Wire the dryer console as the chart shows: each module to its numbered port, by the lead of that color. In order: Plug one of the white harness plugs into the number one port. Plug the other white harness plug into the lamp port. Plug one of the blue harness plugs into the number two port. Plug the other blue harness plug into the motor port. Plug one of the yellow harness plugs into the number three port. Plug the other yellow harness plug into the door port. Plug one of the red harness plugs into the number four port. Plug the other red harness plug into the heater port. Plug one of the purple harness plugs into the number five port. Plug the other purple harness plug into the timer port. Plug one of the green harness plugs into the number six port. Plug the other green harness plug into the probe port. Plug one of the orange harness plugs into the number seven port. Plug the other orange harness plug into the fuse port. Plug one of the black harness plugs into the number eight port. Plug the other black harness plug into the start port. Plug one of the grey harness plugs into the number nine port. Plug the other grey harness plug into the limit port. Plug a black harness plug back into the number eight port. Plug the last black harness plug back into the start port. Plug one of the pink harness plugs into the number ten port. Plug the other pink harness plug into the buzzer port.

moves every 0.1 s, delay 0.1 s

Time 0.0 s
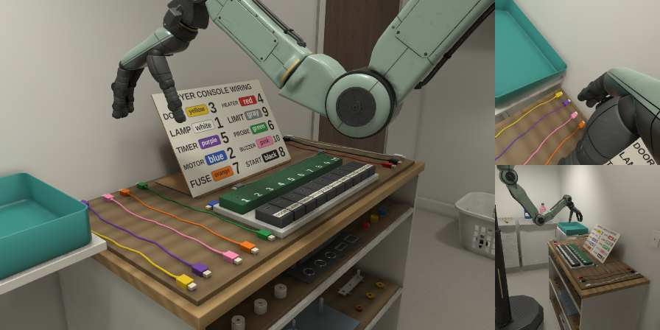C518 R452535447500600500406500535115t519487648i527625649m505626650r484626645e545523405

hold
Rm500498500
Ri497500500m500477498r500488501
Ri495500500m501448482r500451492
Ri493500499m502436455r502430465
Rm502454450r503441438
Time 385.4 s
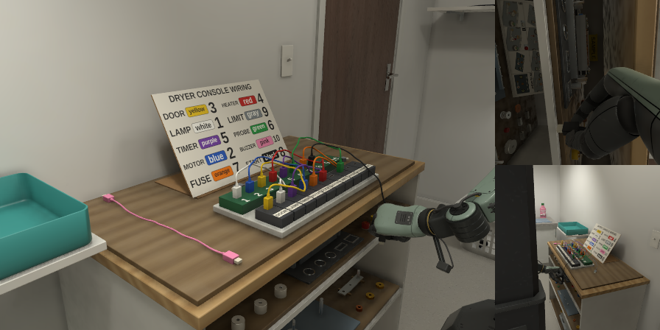C518 R592629497508564576406480527001t518541649i521572650m508552579r486549571e678544480

R507496494502500501500
R512492489504500501500
R516489486506500502500t507534485m500501498r500502499
R516484486505501502500
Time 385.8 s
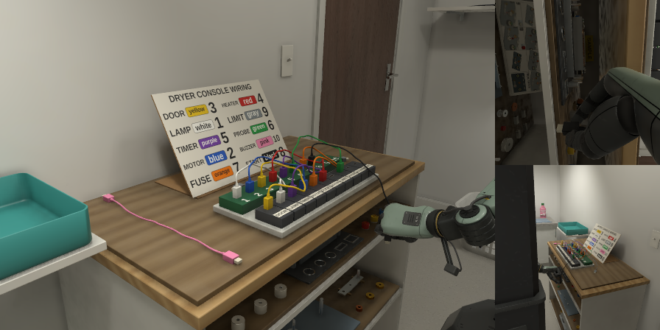C518 R596626493507561579406477526002t519541649i521572650m508553577r486550568e681545479

R514481489503502501500
R509480494499502501500
R505480499496501501500
R502480501494500501500
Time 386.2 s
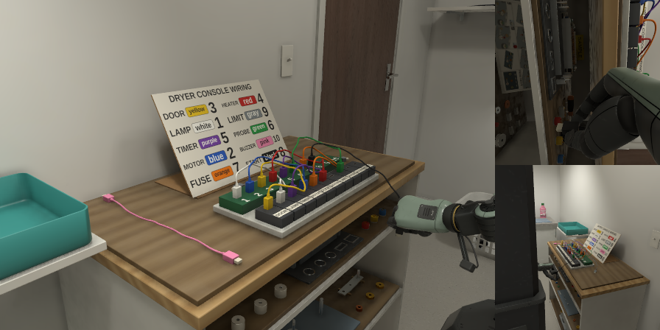C518 R601618489507560580407474528002t520542649i521572650m508554575r486552568e690550481

R501480502492499501500
R501479503491497501500
R501478504491495501500
R501476504491493500500
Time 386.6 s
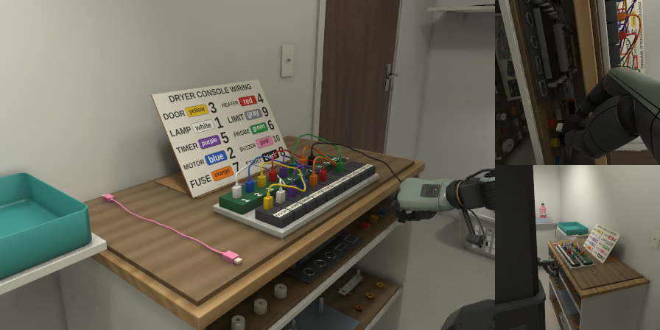C518 R602609490504570571407477528002t520542649i521572650m508554575r486552568e699555488

R501474503491492500500
R501472504491491500500
R502468504491488500500
R502465504491485501500
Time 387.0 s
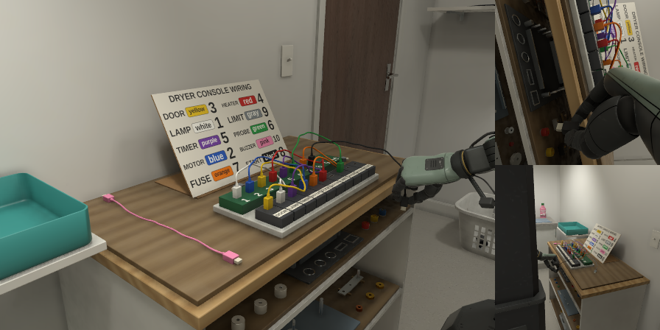C518 R602598491495580560404481518002t520542649i521572650m508554575r486552568e709559496

R502460506493482502500
R501455508494480503500
R498452512497478505500
R494451518501478507500
